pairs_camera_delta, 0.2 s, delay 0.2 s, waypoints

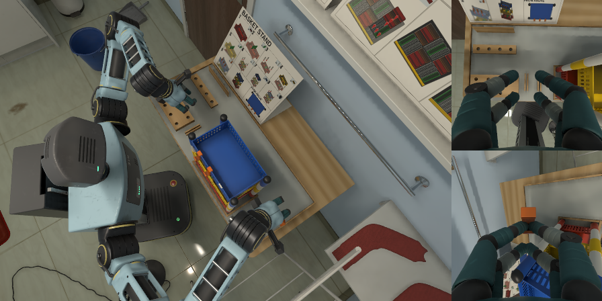R 149 173 719, 47 0 88, -75 53 40, 0, tips 19 -5 130, 19 10 130, -19 4 130, -19 -6 130. L -137 -181 869, 34 4 94, 55 80 -23, 22, tips 18 19 131, 19 -19 131, -19 -19 131, -19 19 131. Base. Camera 1066, 4 -31 -95

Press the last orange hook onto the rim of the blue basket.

R: position x=-47 y=-28 z=-56 rotation rx=-14.4 ry=+1.5 rz=-30.2 thumb thumb_x=+0 thumb_y=+21 thumb_z=-12 index index_x=+0 index_y=-33 index_z=-22 middle middle_x=+0 middle_y=-32 middle_z=-24 ring ring_x=+0 ring_y=+32 ring_z=-23 | L: position x=+0 y=-1 z=+0 rotation rx=-0.1 ry=+0.1 rz=+0.0 grip=+1 thumb thumb_x=+0 thumb_y=+0 thumb_z=+0 index index_x=+0 index_y=+0 index_z=+0 middle middle_x=+0 middle_y=+1 middle_z=+0 ring ring_x=+0 ring_y=+0 ring_z=+0 | base forward=+0 left=+1 turn_left=+0.0
